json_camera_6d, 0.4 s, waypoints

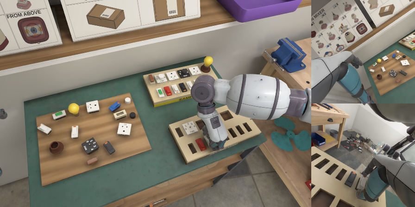R 224 152 876, -3 53 84, 38 79 -48, 31, tips 22 22 153, 22 90 155, 9 56 79. L -351 82 468, -5 57 82, 35 78 -52, 119, tips 22 14 152, 30 -130 154, 6 -130 154. Base. Camera 862, 5 -57 -82
{"right": {"position": [0.224, 0.152, 0.876], "rotation": [0.925, -0.304, 0.228, 0.379, 0.788, -0.485], "gripper": 0.031, "thumb": [0.022, 0.022, 0.153], "index": [0.022, 0.090, 0.155], "middle": [0.009, 0.056, 0.079]}, "left": {"position": [-0.351, 0.082, 0.468], "rotation": [0.936, -0.259, 0.237, 0.347, 0.783, -0.517], "gripper": 0.119, "thumb": [0.022, 0.014, 0.152], "index": [0.030, -0.130, 0.154], "middle": [0.006, -0.130, 0.154]}, "base": [0.000, 0.000, 0.000]}

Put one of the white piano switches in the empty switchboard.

{"right": {"position": [0.227, 0.153, 0.884], "rotation": [0.921, -0.264, 0.286, 0.379, 0.776, -0.505], "gripper": 0.015, "thumb": [0.023, 0.040, 0.150], "index": [0.024, 0.073, 0.152], "middle": [0.009, 0.056, 0.079]}, "left": {"position": [-0.351, 0.082, 0.467], "rotation": [0.936, -0.259, 0.237, 0.347, 0.783, -0.517], "gripper": 0.119, "thumb": [0.022, 0.014, 0.152], "index": [0.030, -0.130, 0.154], "middle": [0.006, -0.130, 0.154]}, "base": [0.000, 0.000, 0.000]}
